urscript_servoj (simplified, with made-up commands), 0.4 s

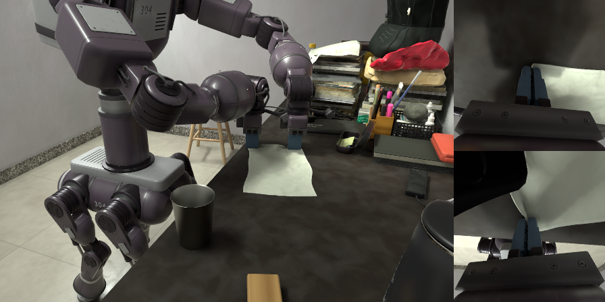R joints 63 34 -67 101 56 -87 60, 533 -30 763, 0 0 -100, 29 -96 0, 2. L joints 83 28 -84 74 76 -70 -96, 656 7 763, 1 -1 -100, 32 -95 1, 3. Torso joints 188. Camera 823 -959 1172, -34 85 -41, 93 37 0
right: servoj([1.1067, 0.5849, -1.1766, 1.7644, 0.9746, -1.5238, 1.0508])
right: rq_move(249)
left: servoj([1.4466, 0.4954, -1.4601, 1.2960, 1.3180, -1.2244, -1.6726])
left: rq_move(248)
set_torso([0.188])

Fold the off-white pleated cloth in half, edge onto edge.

right: servoj([1.1100, 0.5918, -1.1678, 1.7833, 0.9827, -1.5309, 1.0569])
right: rq_move(254)
left: servoj([1.4581, 0.5105, -1.4557, 1.3198, 1.3219, -1.2401, -1.6628])
left: rq_move(255)
set_torso([0.187])
